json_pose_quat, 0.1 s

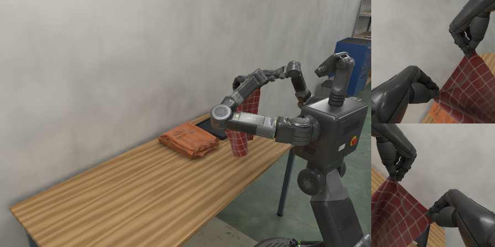R 486 -83 456, 43 10 -90, 84 32 44, 0, tips 14 48 123, 23 48 125, 3 52 127, -13 47 121, -28 49 109. L 487 67 454, 42 -10 -90, -84 34 -43, 0, tips 16 -43 125, 21 -54 127, 4 -50 126, -13 -47 121, -28 -49 109. Base. Camera -567 1251 992, 72 -55 -43, -60 -80 2
{"right": {"position": [0.486, -0.083, 0.456], "rotation": [0.151, 0.557, 0.800, 0.167], "gripper": 0.000, "thumb": [0.014, 0.048, 0.123], "index": [0.023, 0.048, 0.125], "middle": [0.003, 0.052, 0.127], "ring": [-0.013, 0.047, 0.121], "little": [-0.028, 0.049, 0.109]}, "left": {"position": [0.487, 0.067, 0.454], "rotation": [0.147, -0.552, 0.804, -0.164], "gripper": 0.000, "thumb": [0.016, -0.043, 0.125], "index": [0.021, -0.054, 0.127], "middle": [0.004, -0.050, 0.126], "ring": [-0.013, -0.047, 0.121], "little": [-0.028, -0.049, 0.109]}, "base": [0.000, 0.000, 0.000]}

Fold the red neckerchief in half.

{"right": {"position": [0.487, -0.083, 0.455], "gripper": 0.001, "thumb": [0.017, 0.062, 0.117], "index": [0.020, 0.038, 0.121], "middle": [0.004, 0.044, 0.123], "ring": [-0.013, 0.048, 0.121]}, "left": {"position": [0.488, 0.067, 0.453], "thumb": [0.017, -0.064, 0.116], "index": [0.020, -0.038, 0.121], "middle": [0.005, -0.044, 0.123]}, "base": [-0.013, -0.019, 0.096]}
